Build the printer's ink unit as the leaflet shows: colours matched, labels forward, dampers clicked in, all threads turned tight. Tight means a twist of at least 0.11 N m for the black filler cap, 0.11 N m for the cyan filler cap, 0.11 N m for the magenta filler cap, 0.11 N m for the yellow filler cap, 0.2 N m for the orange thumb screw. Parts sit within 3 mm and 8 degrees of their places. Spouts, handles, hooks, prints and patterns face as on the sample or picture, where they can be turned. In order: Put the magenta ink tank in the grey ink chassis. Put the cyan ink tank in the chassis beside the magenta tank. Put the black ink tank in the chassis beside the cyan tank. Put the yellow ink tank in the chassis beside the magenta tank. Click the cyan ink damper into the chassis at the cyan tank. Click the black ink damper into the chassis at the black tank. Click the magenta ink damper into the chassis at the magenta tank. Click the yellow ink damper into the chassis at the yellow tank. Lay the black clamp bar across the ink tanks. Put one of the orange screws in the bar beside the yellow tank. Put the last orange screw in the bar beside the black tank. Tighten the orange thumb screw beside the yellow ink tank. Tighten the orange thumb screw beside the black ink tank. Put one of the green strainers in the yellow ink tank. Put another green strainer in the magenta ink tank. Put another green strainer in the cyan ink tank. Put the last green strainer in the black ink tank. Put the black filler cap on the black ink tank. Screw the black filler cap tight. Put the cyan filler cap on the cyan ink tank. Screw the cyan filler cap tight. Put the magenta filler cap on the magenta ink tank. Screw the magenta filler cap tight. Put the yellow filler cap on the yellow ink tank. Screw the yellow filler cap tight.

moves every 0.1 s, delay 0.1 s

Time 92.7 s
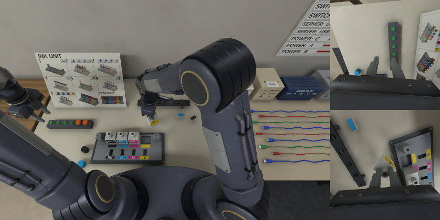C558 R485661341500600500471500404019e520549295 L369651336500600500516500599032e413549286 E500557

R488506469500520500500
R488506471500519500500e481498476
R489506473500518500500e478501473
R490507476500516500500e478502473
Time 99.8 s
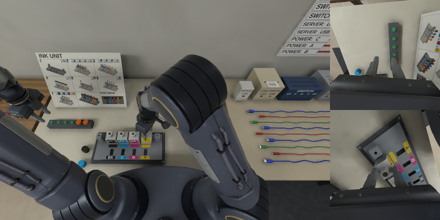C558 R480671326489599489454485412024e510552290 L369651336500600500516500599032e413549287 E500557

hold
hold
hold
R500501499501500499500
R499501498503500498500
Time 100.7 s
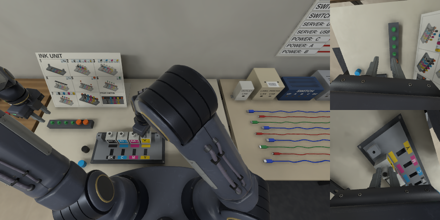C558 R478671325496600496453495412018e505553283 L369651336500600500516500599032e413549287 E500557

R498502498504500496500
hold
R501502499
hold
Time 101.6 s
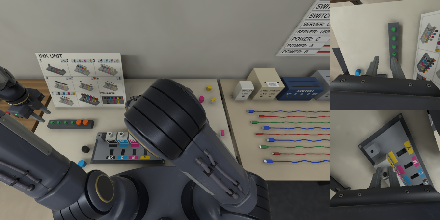C558 R478672324500600500453500411018e502554280 L370651336500600500516500599032e413549287 E500557

hold
hold
hold
R501498499
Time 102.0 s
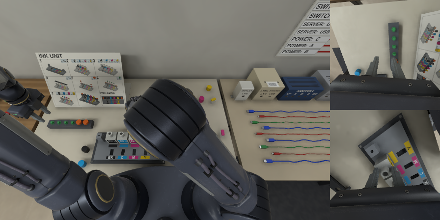C558 R478672324500600500453500412032e502554280 L370651336500600500516500599032e413549287 E500557

R501491499
R502481501
R506472504500498500500
R515473510500495500497
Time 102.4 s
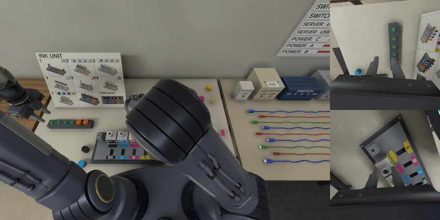C558 R478666325500600500453500412032e505550277 L370651336500600500516500599032e413549287 E500557

R528488520500491500500
R538505528500488500500
R541514531500487500500
R541515530500487500500
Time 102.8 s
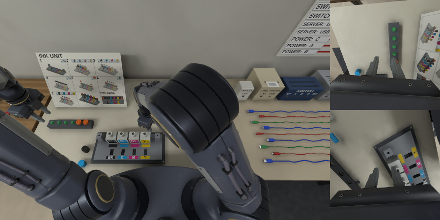C558 R490663334500600500466500406032e513549286 L370651336500600500516500599032e413549287 E500557

R540516530500486499500
R540517530501487500500
R540519531501487500500
R540519530500487500500
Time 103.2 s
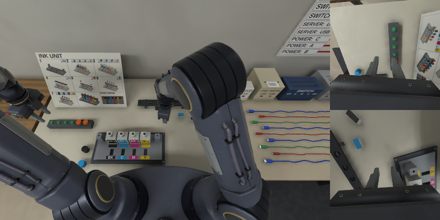C558 R506669347500600500485500401029e521552300 L369651336500600500516500599032e413549287 E500557

R538519528500487500500
R533519524500488500500
R524516517501491500500
R514511510501495500500
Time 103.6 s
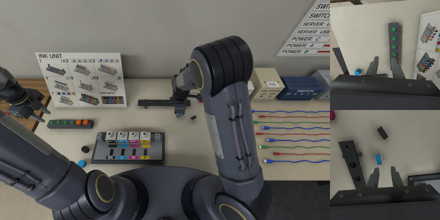C558 R520677359500600499502499400029e529557312 L369651336500600500516500599032e413549286 E500557

R506506503
hold
hold
hold
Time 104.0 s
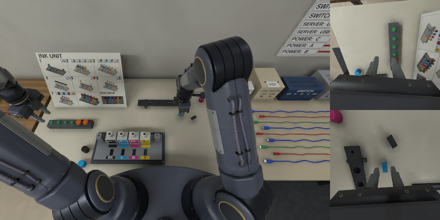C558 R522679360500600500505500400029e530558313 L369651336500600500516500599032e413549286 E500557

R501508500500499500500
R500515500
R500519499500499500500
R500518499
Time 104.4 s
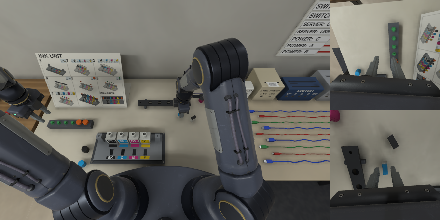C558 R522684360500600500506500400029e529561316 L369651336500600500516500599032e413549286 E500557

R501512499
R501505499
hold
R501500499500500500471
hold
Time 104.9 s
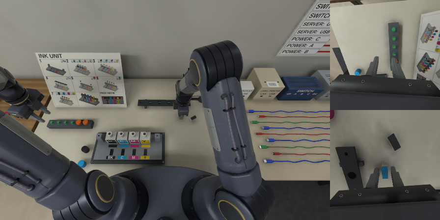C558 R522687360500600500507500400029e528563318 L369651336500600500516500599032e413549286 E500557

hold
hold
hold
hold
hold
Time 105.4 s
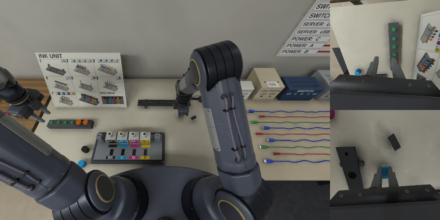C558 R522687360500600500507500400013e528563318 L369651336500600500516500599032e413549286 E500557

hold
R501494499
R500486499
R498474497500496500500
R494466494500491500500
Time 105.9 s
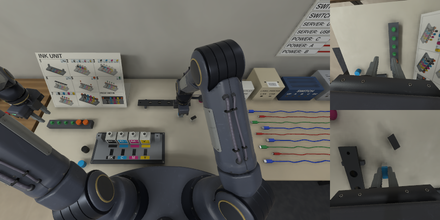C558 R522683360500600500507500400013e529559314 L369651336500600500516500599032e413549286 E500557

R486465488500486500500
R478471482500483500500
R471476478500481500500
R468479476500480500500
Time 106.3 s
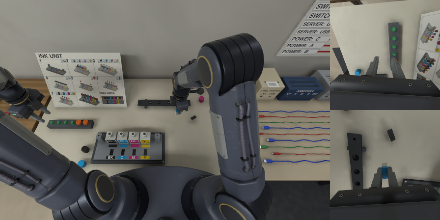C558 R515669355500600500528500404013e530551304 L369651336500600500516500599032e413549286 E500557

R466484474500480500500
R466487475500481500500
R466489474499480500500
R465489474499480500500
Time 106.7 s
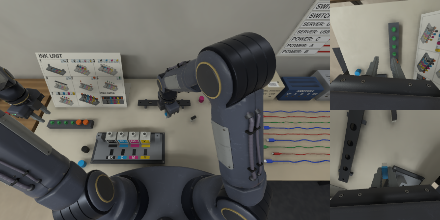C558 R501662345501600501554500416013e527547296 L369651336500600500516500599032e413549287 E500557

R465491474500480501500
R464493473500481501500
R465495473500481500500
R464496473500480500500
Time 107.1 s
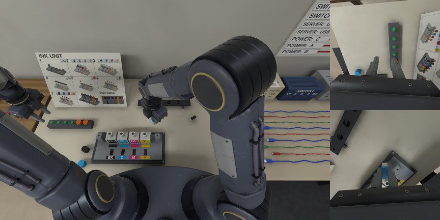C558 R486658334500600500575500434013e523546291 L369651336500600500516500599032e413549287 E500557

R465498474500481500500
R464499473500481501500
R464501473500481501500
R464503473500480500500
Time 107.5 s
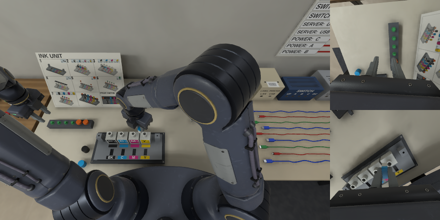C558 R471657323500600500591500457013e517547287 L369651336500600500516500599032e413549287 E500557

R464508473500480500500
R466512474500481500500
R469520476500481501500
R475528481500481501500
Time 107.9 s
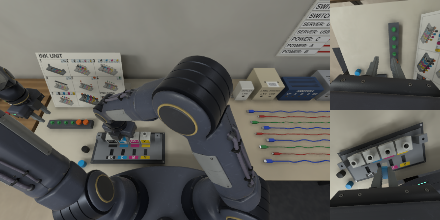C558 R456661313501600500599500484013e508552286 L370651336500600500516500599032e413549287 E500557

R485536488500487500500
R495539495500494500500
R500534499
R502523500500499501500
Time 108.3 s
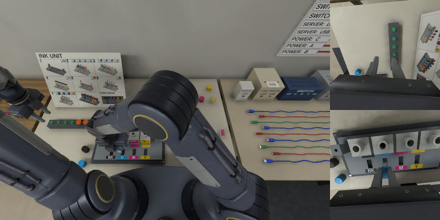C558 R451675309501600500600499500013e499560289 L370651336500600500516500599032e413549287 E500557

R501512499
hold
hold
hold
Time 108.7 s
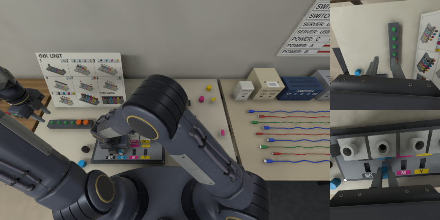C558 R451679309500600500600500501013e498562290 L370651336500600500516500599032e413549287 E500557

hold
hold
R502500500
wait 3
R501502499
R501504499
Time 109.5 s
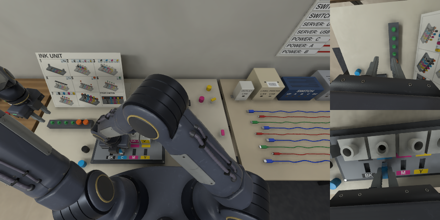C558 R451679309500600500600500501013e498561290 L370651336500600500516500599032e413549287 E500557

R501507499
R501508499
R501510499
R501510499
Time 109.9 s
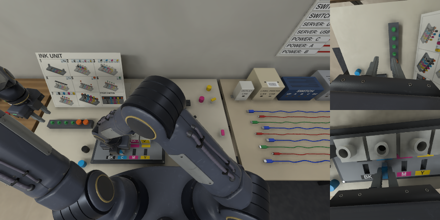C558 R451682309500600500600500501013e497563290 L370651336500600500516500599032e413549287 E500557

R501510499
R501510500
R501510500
R501512500
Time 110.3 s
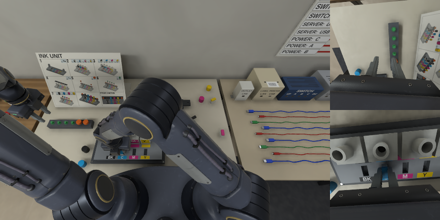C558 R451685309500600500600500501013e495565291 L369651336500600500516500599032e413549287 E500557

R501513500
R501512500
R501507500
R501501500500500500513
R501500500
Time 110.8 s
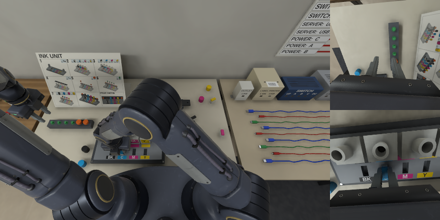C558 R451685309500600500600500501013e495565291 L369651336500600500516500599032e413549287 E500557

hold
hold
hold
hold
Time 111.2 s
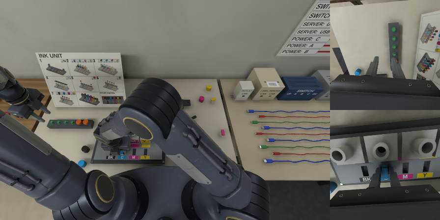C558 R451684309500600500600500501026e496564291 L370651336500600500516500599032e413549287 E500557

R501500498
hold
hold
hold
R501492499
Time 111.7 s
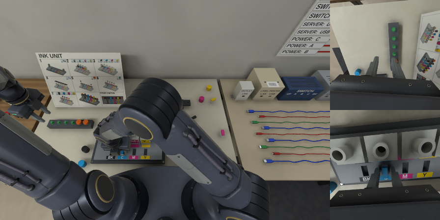C558 R451684309500600500600500501026e496564290 L370651336500600500516500599032e413549287 E500557

R501481500
R502466500501502500500
R507457502500504500504e525475494
R520460509500508500500e531474498
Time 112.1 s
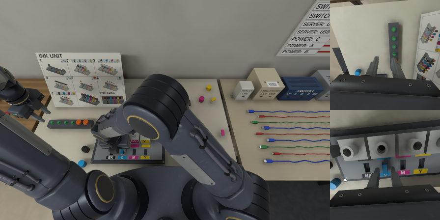C558 R451674309500600501600500499026e502557288 L370651336500600500516500599032e413549287 E500557

R535470517500512500500
R546481522500515500500
R549489523500515500500
R550494525500515500500
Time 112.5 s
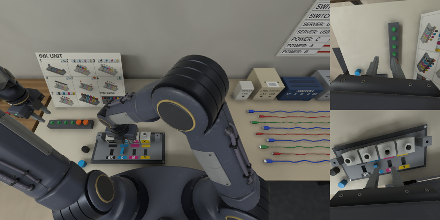C558 R466663316500600501598500482030e516548289 L370651336500600500516500599032e413549287 E500557

R549497524500515500500
R550499525500515500500
R551501525500515499500
R550503524500515499500
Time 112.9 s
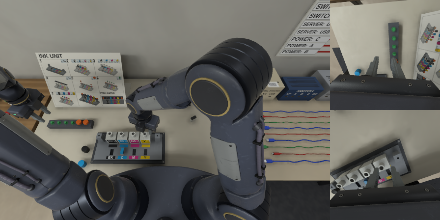C558 R486661327499600500592501461030e527545292 L369651336500600500516500599032e413549287 E500557

R549504524500515500500
R550506524500515500500
R550507524500515500500
R551509525500515500500
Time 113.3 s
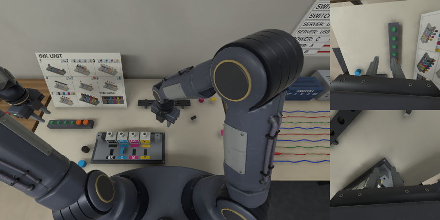C558 R506663338500600500582500442030e536545297 L369651336500600500516500599032e413549287 E500557

R549510524500514500500
R548513524501514500500
R547516523501515499500
R544521521500515499500
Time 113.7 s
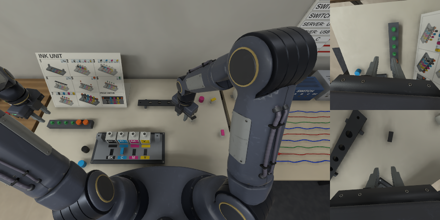C558 R526667348499600500568501426030e543548304 L369651336500600500516500599032e413549287 E500557

R540525520500514500500
R526526512500509500500
R512522505501505500500
R502513500
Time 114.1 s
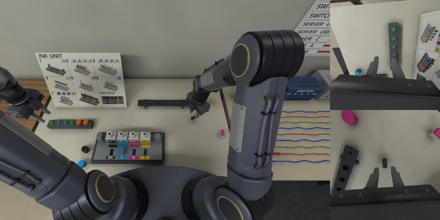C558 R539677355500600500554500416030e546554313 L369651336500600500516500599032e412549286 E500557

hold
R500501499500500500500
hold
R500502499
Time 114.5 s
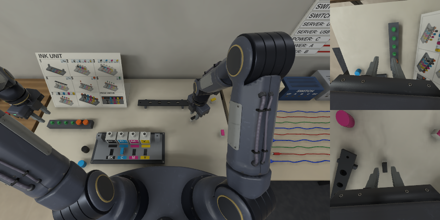C558 R539679356500600500553500415030e546555314 L369651336500600500516500599032e413549287 E500557

R500508499500501500500
R500515499500502500500
R501520500
R501518500
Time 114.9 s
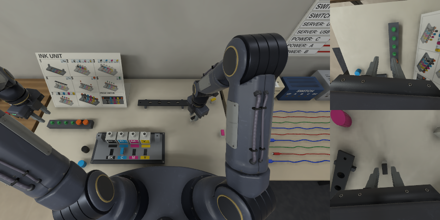C558 R539684356500600500552500415030e545558317 L369651336500600500516500599032e413549287 E500557

R500512499
hold
R501501499
R501500499500500500470
hold
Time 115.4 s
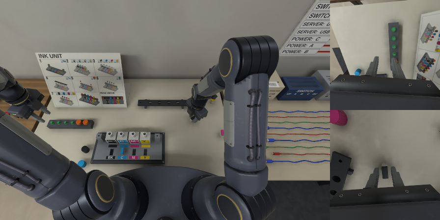C558 R539687356500600500552500415030e544560319 L369651336500600500516500599032e413549287 E500557

R501501500
hold
R501501499
hold
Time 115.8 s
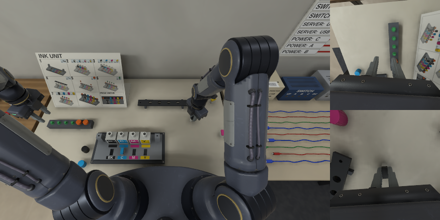C558 R539687356500600500552500415013e544560319 L369651336500600500516500599032e413549286 E500557

hold
hold
R501494499
R500486499
R496473497500498500500
